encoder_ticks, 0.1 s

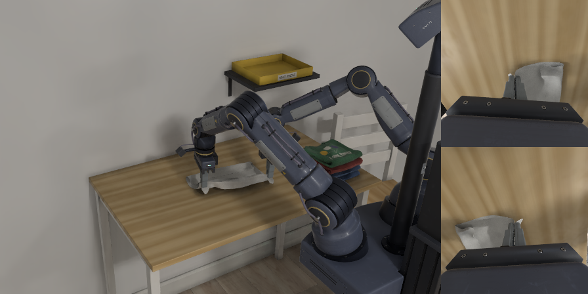R joints -26 60 12 75 -33 60 -23, 500 77 53, 3 0 -100, -97 24 -3, 2. L joints 14 43 6 77 -28 57 -100, 560 320 54, 3 0 -100, 97 -24 3, 2. Torso joints 437. Base. Camera -737 1049 985, 75 -46 -47, -51 -86 2
1756,2732,2187,2906,1669,2729,1788,2,2208,2539,2111,2929,1728,2699,915,2,437,0,0,2048

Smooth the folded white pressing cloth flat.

1742,2689,2195,2908,1671,2766,1774,0,2197,2481,2115,2956,1735,2716,933,0,437,0,0,2048
